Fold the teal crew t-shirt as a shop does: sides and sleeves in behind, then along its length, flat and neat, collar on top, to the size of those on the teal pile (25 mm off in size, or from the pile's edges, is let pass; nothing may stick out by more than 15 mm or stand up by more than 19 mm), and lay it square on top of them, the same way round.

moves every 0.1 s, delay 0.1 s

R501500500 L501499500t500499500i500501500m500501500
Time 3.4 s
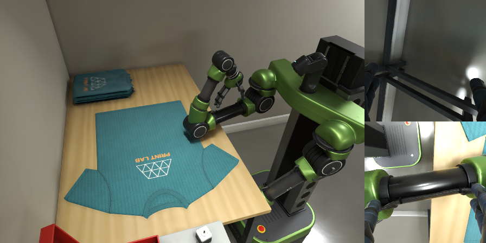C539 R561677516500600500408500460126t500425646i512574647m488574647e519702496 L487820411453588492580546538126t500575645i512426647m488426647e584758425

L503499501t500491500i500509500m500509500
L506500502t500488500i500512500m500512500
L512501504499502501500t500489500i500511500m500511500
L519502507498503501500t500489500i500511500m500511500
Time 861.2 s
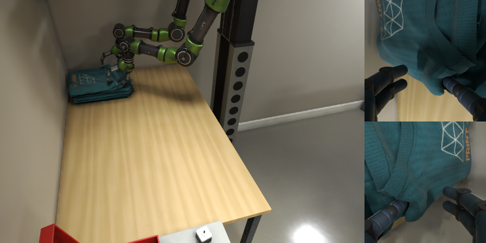C539 R379692631435573480430432478048t500466646i512532647m488531647e489643650 L400692581434573480570569521049t500534646i512467647m488468647e507637560

R503502500501500495500t500505500i500494500m500494500 L503502500502500495500t500495500i500505500m500506500
R503502499501500495500t500505500i500494500m500494500 L503502500501500495500t500495500i500506500m500506500
R503501500501500495500t500505500i500494500m500494500 L502501500501500495500t500495500i500506500m500506500
R503501500502500495500t500505500i500494500m500494500 L502501500501499495500t500495500i500506500m500506500
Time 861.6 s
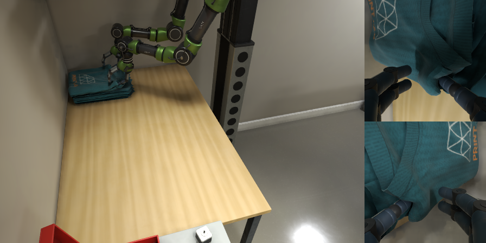C539 R380694631439577481426436477036t500472646i512526647m488524647e486643650 L401693581439577481574564523036t500528646i512474647m488475647e504636561

R502501500502500495500t500505500i500494500m500494500 L503502500502499495500t500495500i500506500m500506500
R502501500501500496500t500505500i500494500m500494500 L503501500502500496500t500495500i500506500m500507500
R502501500501500497500t500505500i500494500m500494500 L503501500501500497500t500494500i500506500m500506500
R503501500501500498500t500505500i500494500m500494500 L503501500501500498500t500494500i500506500m500507500
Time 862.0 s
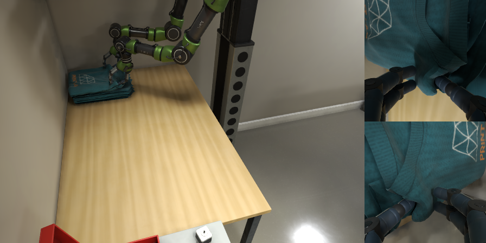C539 R380694631443580482423440476025t500477646i512520647m488518647e484642649 L402693582443580482577560524025t500523646i512480647m488481647e503636561

R504501500501500498500t500505500i500494500m500493500 L503501500500500498500t500494500i500506500m500507500
Rt500506500i500494500m500493500 L503501500501500498500t500494500i500506500m500507500
R503500500500500498500t500506500i500494500m500493500 L503501500t500494500i500506500m500507500
R503500500t500506499i500494499m500493499 L503501500501500498500t500494499i500506499m500507499
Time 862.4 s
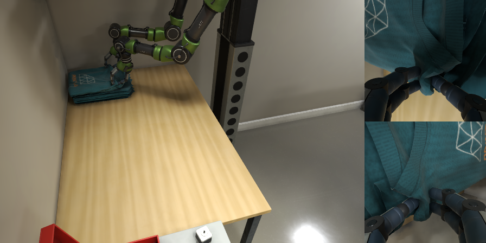C539 R381695631445582483422443476010t500484646i512512647m488510647e483642649 L402694582445582483578557525010t500515646i512487647m488489648e502635561

R503501500501500499500t500506499i500494499m500493499 L503500500t500494500i500506500m500508499
R503501500501500499500t500506500i500494500m500493499 L503500500t500494500i500506500m500508499
R503500500501500498500i500495500m500494499 L503500500500500499500t500496500i500506500m500508499
Rt500505500i500495500m500494499 Lt500499499i500508499m500508498
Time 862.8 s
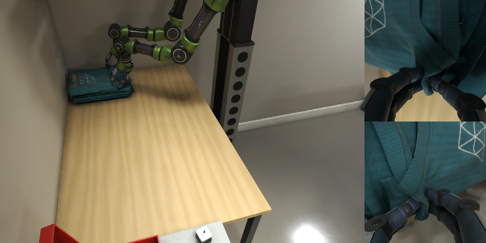C539 R381695632446583483421444475002t500488646i512507647m488506648e483642649 L403695582447583483579556525004t500513647i512491648m488492649e501635561

R502499500t500502499i500493499 L502499499500500499500i500509499m500505498
Rt500515493i500489495m500487494 Lt500488495i500508496m500510495
Rt500527485i500480489m500477488 L501499499501500499500t500474488i500516491m500519490
Rt500536476i500474483m500471481 Lt500464479i500524485m500527484
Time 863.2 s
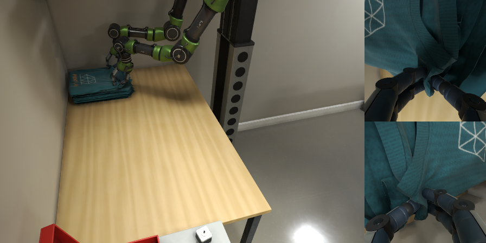C539 R382695632447583484420445475000t500489646i512503647m488504648e483642649 L403695582448583483580555525002t500514647i512495648m488495648e501635561

Rt500534477i500475484m500471482 Lt500463476i500527483m500529482
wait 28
L502499500
R503498500 L503499500499500501500
R504497500500500501500 L504498500
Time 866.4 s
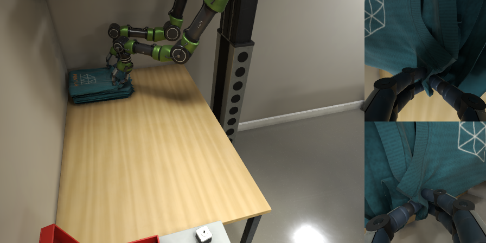C539 R382695632447583484420445475000t500490645i512503646m488504647e483642649 L403695582448584484580554525001t500512646i512494647m488495648e501635561

R506496501 L505497501499500502500
R507495501499500502500 L506495501500500503500
R508494501499500503500 L508495501499500503500
R509493501499500503500 L508493501499500503500
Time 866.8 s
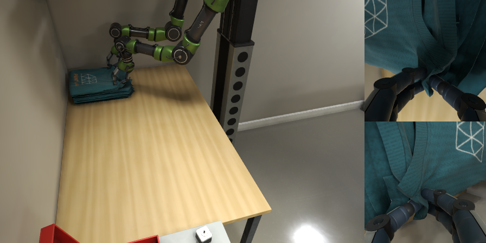C539 R384694632446582483421443476000t500490645i512503646m488504647e486643650 L405693583446582483578557525001t500512646i512494647m488495648e504636561

R509492502499500503500 L509493502499500503500
R510492502499500503500 L508493502499500504500
R509492502499500504500 L508494501499500504500
R510493501 L508494501499500504500
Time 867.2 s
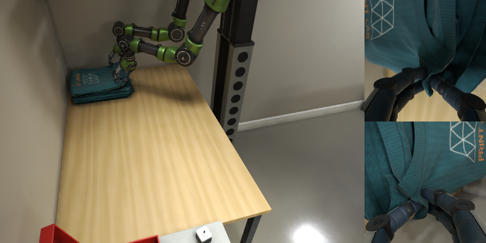C539 R386692633443580482423440476000t500490645i512503646m488504647e489643650 L407691583443580482576560524000t500512646i512494647m488495648e507638560

R509493501499500503500 L508494501499500503500
R508494501499500503500 L507494501499500503500
R507495501 L506496501
R505496501 L505497501500500502500
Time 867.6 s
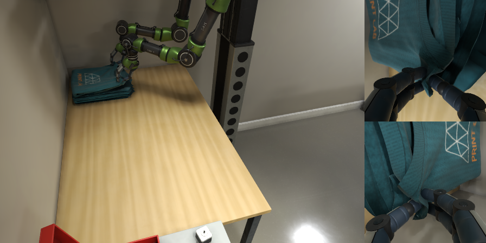C539 R389690633440578481426437477000t500490645i512503646m488504647e495645651 L409690584439577481574564523000t500512646i512494647m488495648e511639560

R504497500500500501500
hold
hold
hold
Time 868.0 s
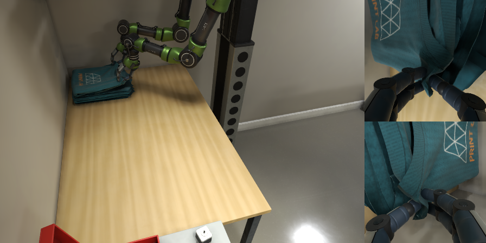C539 R390689633439577481426436477000t500490645i512503646m488504647e496645651 L410689584439577481573564523000t500512646i512494647m488495648e512640560

R501499500
hold
L501499499
R500499499 L500500499
R499500499 L498501498500500499500
R498501499500500499500 L496502498500500498500
R497502499 L494503497501500497500
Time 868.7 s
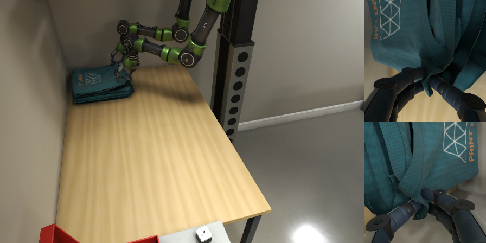C539 R389689633439577481426437477000t500490645i512503646m488504647e495645651 L409690584440577481574563523000t500512646i512494647m488495648e511639560

R496502498 L492504497501500496500
R495502498501500499500 L492505497501500496500
R495502498 L491505497501500496500
R495502498501500498500 L492505497502500496500
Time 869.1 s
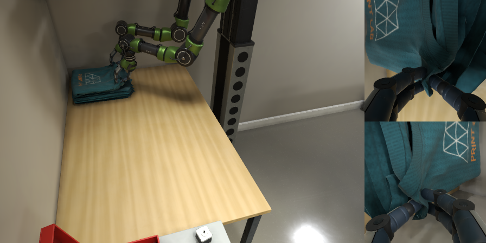C539 R387690633440578481425438477000t500490645i512503646m488504647e493644651 L406691583443580482576560523000t500512646i512494647m488495648e507638560

R496502498 L492505497502500496500
R496502498 L493504497
R497501499500500499500 L494504497501500497500
R498500499 L496502498
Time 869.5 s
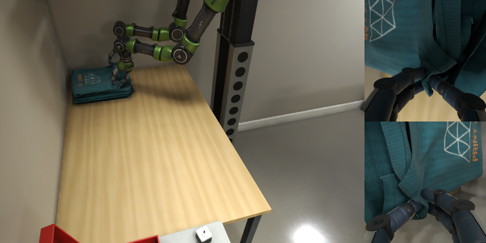C539 R385692633442579482424439476000t500490645i512503646m488504647e490644650 L403694582447583483579556525000t500512646i512494647m488495648e501635561

R499500499 L498502499
L499500499
L500500499
hold
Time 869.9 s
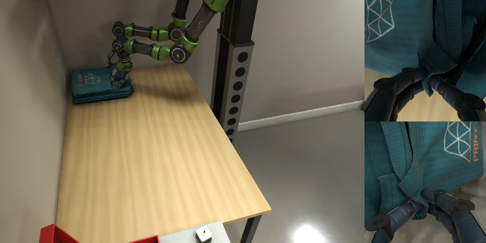C539 R385692632442580482424439476000t500490645i512502646m488504647e489643650 L402694582448584483580555525000t500512646i512494647m488495648e500634561

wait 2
Lt500469481i500522487m500524486
L501500500500499500500t500490493i500501496m500503495
Lt500517499i500477500m500477499
L502500500t500527500i500474500m500475499
L502500500t500531501i500468500m500467499
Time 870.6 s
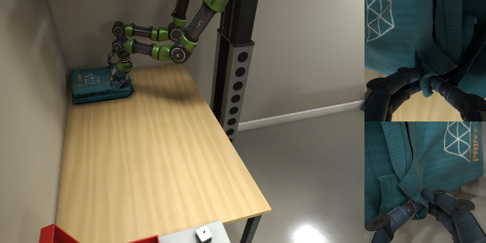C539 R385692632442580482424439476000t500490645i512502646m488504647e489643650 L402694582448584483580555525027t500524645i512479647m488480647e500634561

Lt500518501i500482500m500481500
L502499500t500505500i500492500m500491500
L503499500
Lt500499500
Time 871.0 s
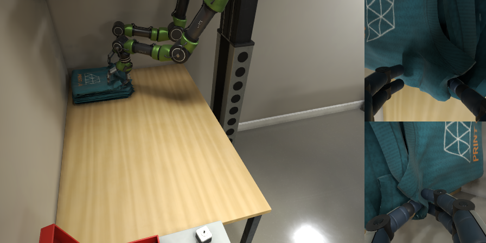C539 R385692632442580482424439476000t500490645i512502646m488504647e489643650 L402694582448584483580555526060t500540646i512462647m488462647e500634561

hold
L502499500
L503499500
hold
L503500500
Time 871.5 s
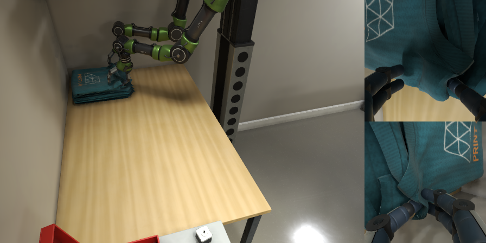C539 R385692632442580482424439476000t500490645i512502646m488504647e489643650 L403694582448584483580555526060t500539646i512462647m488462647e500635561

hold
L503499500
L503499500
L503499500
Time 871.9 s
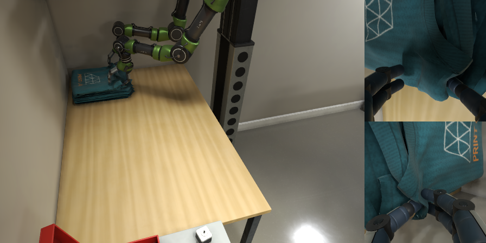C539 R385692632442580482424439476000t500490645i512502646m488504647e489643650 L403695582448584483580555526059t500539646i512462647m488462647e501635561

L503499500
L503499500
L503499500
L503499500
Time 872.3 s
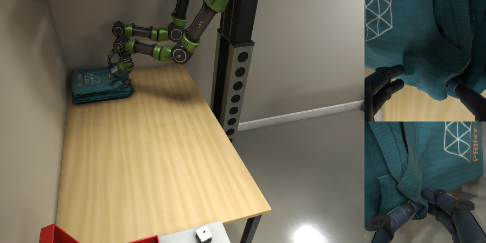C539 R385692632442580482424439476000t500490645i512502646m488504647e489643650 L404694583448584483580555526059t500539646i512462647m488462647e502635561

L503499500
hold
hold
hold
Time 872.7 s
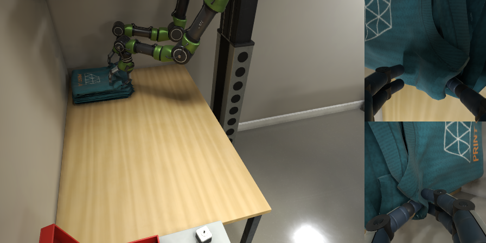C539 R385692632442580482424439476000t500490645i512502646m488504647e489643650 L404694583448584483580555526059t500539646i512462647m488462647e502635561

hold
L502499500
L503499500500500501500
L505499501500500503500
L507498501499501504500
L508497502499501505500
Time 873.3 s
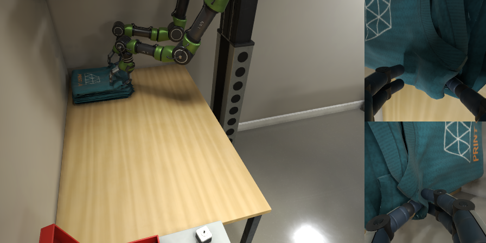C539 R384692632442580482424439476000t500490645i512502646m488504647e489643650 L405694583446582483578557525059t500539646i512462647m488462647e504636561

L509497502498501505500
L509496502498500505500
L510495502498500505500
L511495502499500505500
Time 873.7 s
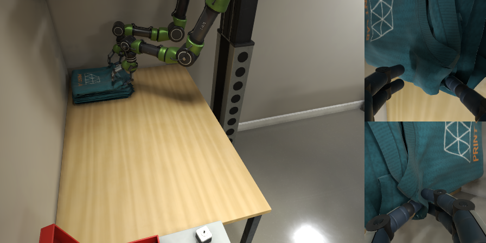C539 R385692632442580482424439476000t500490645i512502646m488504647e489643650 L408693584442579482576561523059t500539646i512462647m488462647e508638560

L510495502499500505500
L509495501499500504500
L507496501499500503500
L505497501
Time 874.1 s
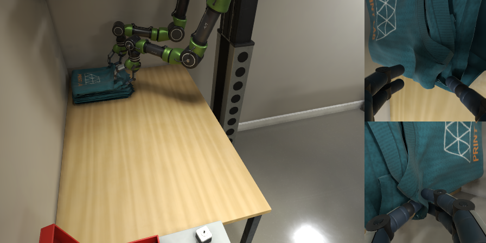C539 R385692632442580482424439476000t500490645i512502646m488504647e489643650 L411691585437575480572566522059t500539646i512462647m488462647e514640559

hold
hold
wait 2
L500500498500500501500
L498500498
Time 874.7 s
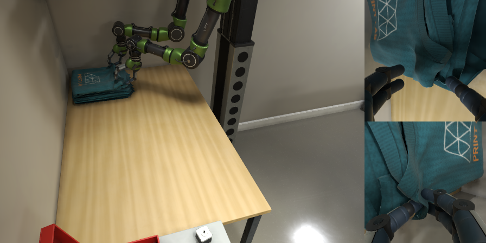C539 R385692632442580482424439476000t500490645i512502646m488504647e489643650 L411691585437575480572566522059t500539646i512462647m488462647e514641559

L496501497
L494500496
L492501495
L491500495500499501500
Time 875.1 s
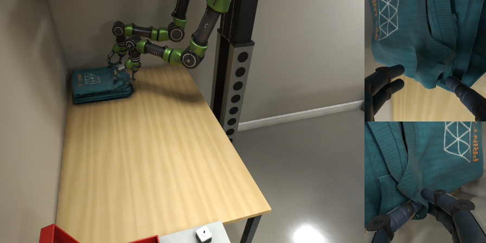C539 R385692632442580482424439476000t500490645i512502646m488504647e489643650 L409692584436574480571567522059t500539646i512462647m488462647e513640559

L491500496
L492499496
L492499496
L492498497
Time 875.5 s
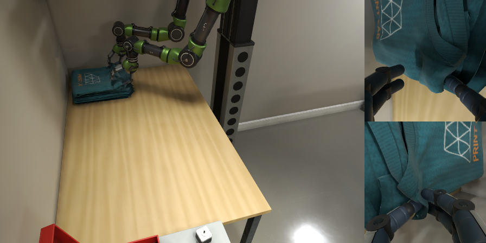C539 R385692632442580482424439476000t500490645i512502646m488504647e489643650 L406692583436574480570567523059t500539646i512462647m488462647e511639560

L493499497
L496499498
L498499499
hold
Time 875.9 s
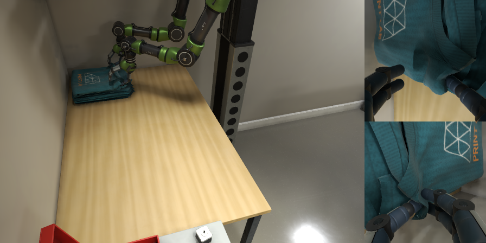C539 R385692632442580482424439476000t500490645i512502646m488504647e489643650 L403692582436574480570567523059t500539646i512462647m488462647e508638560

hold
L501499499
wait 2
L501499500500500499500t500495500i500505500m500505500
L502499500
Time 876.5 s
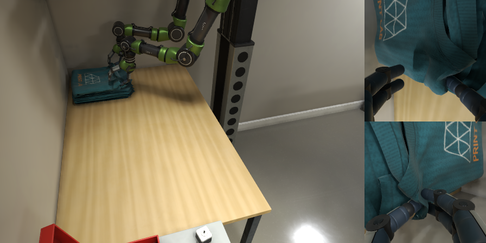C539 R385692632442580482424439476000t500490645i512502646m488504647e489643650 L403692582436574480571567523058t500538646i512463647m488463647e508638560

L502499500501501498500t500495500i500505500m500505500
L503500500501501498500t500495500i500505500m500505500
L502499499501500498500t500495500i500505500m500505500
L503500499501500498500t500495500i500505500m500505500
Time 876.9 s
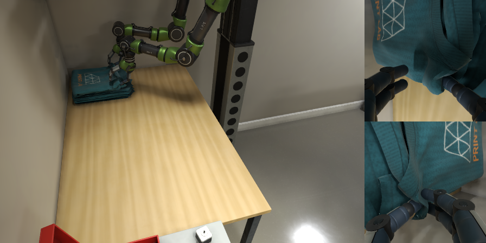C539 R385692632442580482424439476000t500490645i512502646m488504647e489643650 L404692582437576481572565523047t500533646i512468647m488468647e508638560

L503500500501500498500t500495500i500506500m500505500
L503500500500500498500t500495500i500506500m500505500
L502499500500500498500t500495500i500506500m500505500
L503499500501500498500t500495500i500506500m500505500
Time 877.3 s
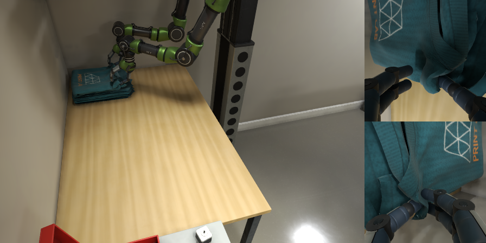C539 R385692632442580482424439476000t500490645i512502646m488504647e489643650 L404692582439577481574563523035t500527646i512475647m488474647e507638560

L503500500501500498500t500495500i500506500m500505500
L503500500501500498500t500495500i500506500m500505500
L503500500t500495500i500506500m500505500
L503500500500500498500t500495500i500506500m500505500
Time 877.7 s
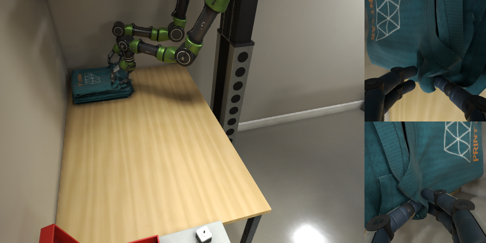C539 R385692632442580482424439476000t500490645i512502646m488504647e489643650 L405692582442579482575561524021t500520646i512482647m488480647e506637560

L504500500t500495500i500506500m500505500
L504500501501500498500t500495500i500506500m500505500
L504500501t500494500i500506500m500505500
L504500500501500499500t500494500i500506500m500505500
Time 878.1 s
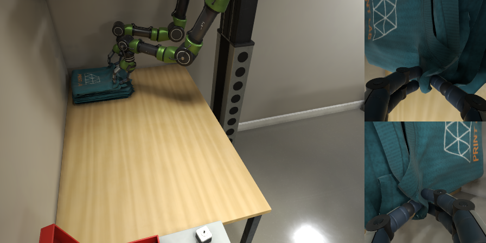C539 R385692632442580482424439476000t500490645i512502646m488504647e489643650 L406692583443580482577559524009t500514646i512489647m488486647e506637560

L503500500500500499500t500494500i500506500m500505500
L503500500500500498500t500494500i500507500m500506500
Lt500493499i500507499m500506499
L502500500t500494499i500508499m500507500
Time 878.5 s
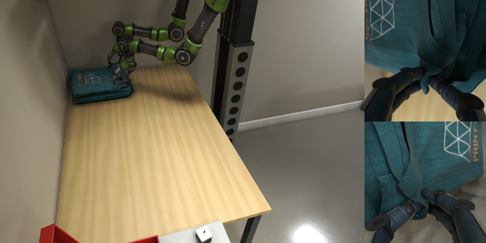C539 R385692632442580482424439476000t500490645i512502646m488504647e489643650 L407693583445581482578558524003t500511647i512492648m488489647e506637560

Lt500497498i500505498m500507499
L501499499501500500500m500508499
Lt500494498i500506498
L501499499t500481492i500514493m500512494
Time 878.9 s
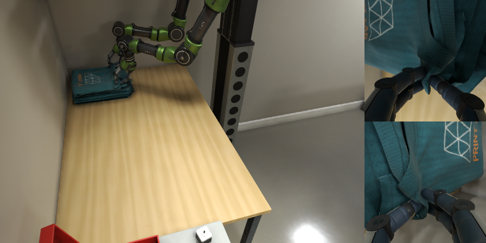C539 R385692632442580482424439476000t500490645i512502646m488504647e489643650 L407693583445582483578557525002t500513647i512494648m488493648e506637560

Lt500470483i500524487m500521488
Lt500462475i500530482m500528483
Li500530482
Lt500465476m500527484
Lt500465476
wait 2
Lm500526484
R502499500
L502499500
R504498500 L503498500
R505497500 L504497500499500501500
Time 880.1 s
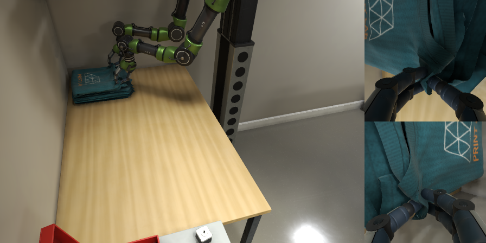C539 R385692633442580482424439476000t500490645i512502646m488504647e489643650 L407693583445582483578557525000t500510646i512495648m488495647e506637560

R506497501500500501500 L505496500499500502500
R508497501 L506496501499500503500
R509496502500500502500 L507496501499500503500
R509495502 L507495501499500503500
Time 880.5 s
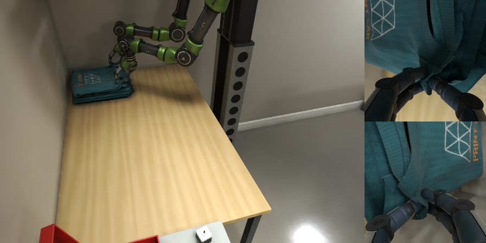C539 R387691633442579482424439476000t500490645i512502646m488504647e492644651 L408692583443580482577560524000t500510646i512495648m488495647e508638560

R509496502500500502500 L507495501499500503500
R509496501 L507495501499500503500
R509496501499500502500 L507496501
R508496501 L506495501499500502500
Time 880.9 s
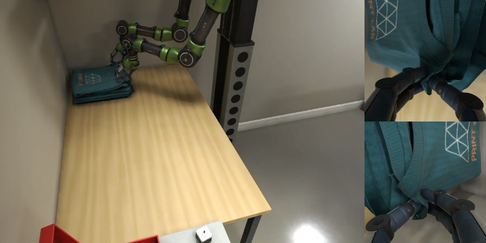C539 R389690634440578482426437476000t500490645i512503646m488504647e495645651 L410690584441578481575562523000t500510646i512495648m488495647e511639560

R506497501 L505496500499500502500
R504497501500500501500
R503498500
L502499500
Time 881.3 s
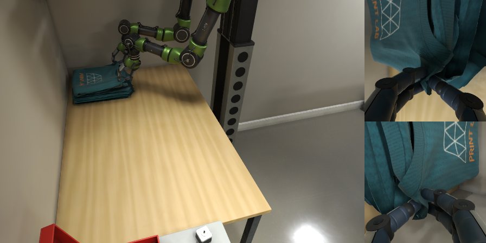C539 R391689634439577481427436477000t500490645i512503646m488504647e497645651 L411689584439577480573564523000t500509646i512495648m488495647e513640559

hold
hold
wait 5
R501500500 L500500499
R500500499
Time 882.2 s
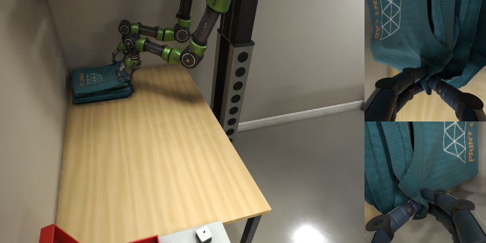C539 R391689634439577481427436477000t500490645i512502646m488504647e498645651 L411689584439577480573564523000t500509646i512495648m488495647e513640559

R498501499500500499500 L498501499500500499500
R495502498 L497502499501500499500
R493504497501500498500 L495504498501500498500
R492505497501500497500 L494505498501500498500
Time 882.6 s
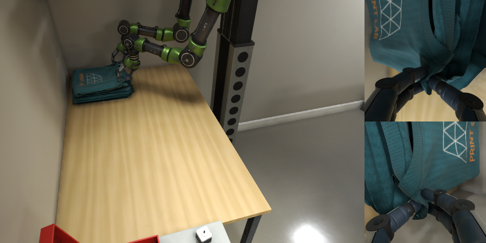C539 R390690634440577481426437477000t500490645i512502646m488504647e496645651 L410690584440577481574563523000t500509646i512495648m488495647e512640560

R491506497501499497500 L493505498501500497500
R491506497501499497500 L493505498501500497500
R491506496501500498500 L494505497501500497500
R492506496501500497500 L494505498501500498500
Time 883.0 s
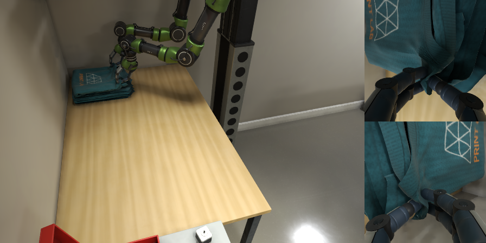C539 R386692633443580482424440475000t500490645i512502646m488504647e491644651 L407692583443580482576560524000t500509646i512495648m488495647e508638560

R493505497 L494504498501500498500
R494504498501500498500 L495504498501500498500
R495502498 L496503498
R497502498500500499500
